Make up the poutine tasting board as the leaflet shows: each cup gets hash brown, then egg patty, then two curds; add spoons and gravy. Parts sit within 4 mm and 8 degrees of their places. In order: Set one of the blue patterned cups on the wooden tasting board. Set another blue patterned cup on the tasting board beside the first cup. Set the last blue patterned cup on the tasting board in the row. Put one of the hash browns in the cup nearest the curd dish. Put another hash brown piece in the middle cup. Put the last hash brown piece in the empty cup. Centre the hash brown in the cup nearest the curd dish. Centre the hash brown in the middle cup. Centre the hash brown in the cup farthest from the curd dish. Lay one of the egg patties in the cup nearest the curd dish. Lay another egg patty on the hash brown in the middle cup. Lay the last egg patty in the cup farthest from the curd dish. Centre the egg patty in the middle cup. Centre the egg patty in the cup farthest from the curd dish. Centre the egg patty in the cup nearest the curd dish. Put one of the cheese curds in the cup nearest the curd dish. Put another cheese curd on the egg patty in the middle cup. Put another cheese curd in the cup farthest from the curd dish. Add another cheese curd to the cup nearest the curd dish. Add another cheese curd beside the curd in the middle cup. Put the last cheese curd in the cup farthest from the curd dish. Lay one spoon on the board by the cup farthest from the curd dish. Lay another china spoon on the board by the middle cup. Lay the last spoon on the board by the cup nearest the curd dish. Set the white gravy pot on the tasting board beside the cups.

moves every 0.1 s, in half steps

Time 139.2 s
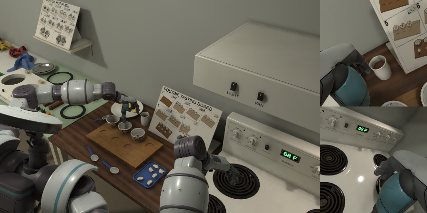C535 R549726448500600500597500524119t521486652i530630654m506630655e496711336 L452782630508599493436500424068t521502653i521382655m509446593e316724595

hold
L502510499
L502522501499498498500
L501532502
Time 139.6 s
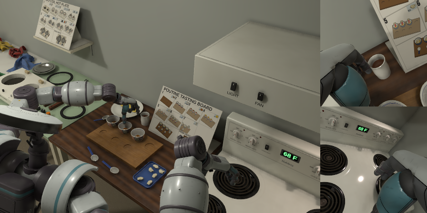C535 R549727448500600500597500524119t521486652i530630654m506630655e496711336 L452785630509599493436500423068t521502653i521382655m509446593e317726595

L500534500
L500532500
L500526500
L500514500
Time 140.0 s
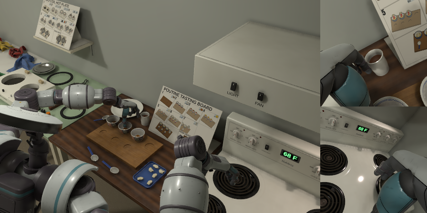C535 R549726448500600500597500524119t521486652i530630654m506630655e496711336 L452791630509599493436500423068t521502653i521382655m509446593e317730594

hold
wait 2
L500502500
L500504500
L500506500
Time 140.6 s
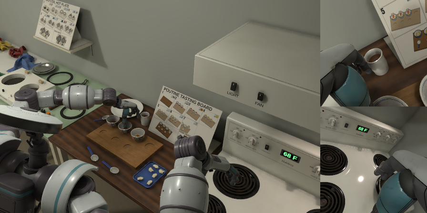C535 R549727448500600500597500524119t521486652i530630654m506630655e496711336 L452791630509599493436500423068t521502653i521382655m509446593e317730594

L500506500
L500504500
L500504500
L500504500
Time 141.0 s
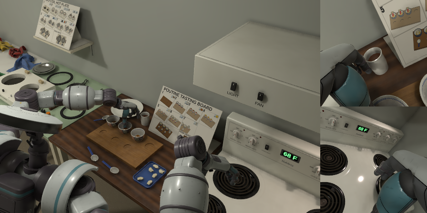C535 R549727448500600500597500524119t521486652i530630654m506630655e496711336 L452792630509599493436500423068t521502653i521382655m509446593e317731594

L500504500
L500504500
L500504500
L500504500
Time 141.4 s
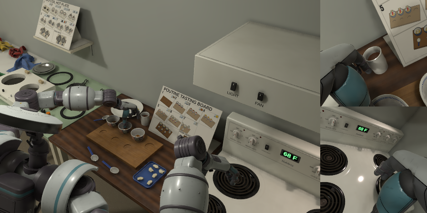C535 R549726448500600500597500524119t521486652i530630654m506630655e496711336 L452793630509599492436500423068t521502653i521382655m509446593e317731594

L500504500
L500500500
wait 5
L499502498
L500502494
